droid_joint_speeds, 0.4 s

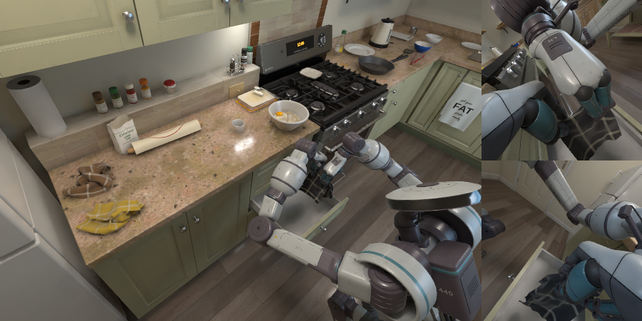R joints 90 49 -31 125 95 -90 -28, 613 -147 772, 7 0 -100, 0 100 0, 0, tips 25 49 152, 30 71 153, 11 64 156. L joints 110 19 -56 102 83 -83 -16, 698 -144 773, 0 -1 -100, 1 100 -1, 0, tips 23 -45 153, 32 -65 155, 4 -59 154. Torso joints 155. Base. Camera 197 790 1796, 55 -44 -71, -59 -81 4

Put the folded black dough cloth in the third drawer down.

[0.09, 0.00, 0.06, 0.07, 0.04, -0.04, 0.07, 1.00, 0.000, 0.000, 0.000, 0.000, 0.000, 0.000, 0.000, 0.000, 0.000, 0.05, -0.03, 0.10, 0.08, -0.04, -0.10, 0.07, 1.00, 0.000, 0.000, 0.000, 0.000, 0.000, 0.000, 0.000, 0.000, 0.000, -0.087, 0.000, 0.000, 0.000]
